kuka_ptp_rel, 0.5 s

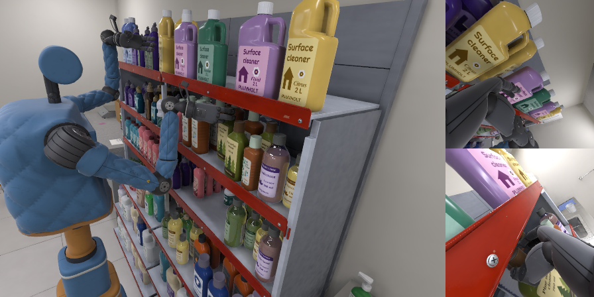R joints 49 3 -8 123 145 96 -83, 559 -312 1596, 98 6 -18, 6 -100 -1, 35, tips 15 24 123, 26 74 125, 6 75 125, -14 42 57. L joints 92 35 -16 105 92 -78 118, 380 135 1850, -9 -99 8, -97 11 23, 96, tips 17 13 122, 29 -106 124, 6 -107 125, -18 -107 121. Torso joints 676. Camera -11 -1023 1812, 57 73 -38, 80 -59 7

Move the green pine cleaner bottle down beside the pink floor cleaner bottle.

R: PTP_REL {A1 -0.70, A2 -3.68, A3 -9.45, A4 10.84, A5 -14.26, A6 12.32, A7 -3.71}
R: GRIP(19.6)
L: PTP_REL {A1 0.01, A2 -0.06, A3 -0.07, A4 -0.06, A5 -0.06, A6 0.03, A7 -0.03}
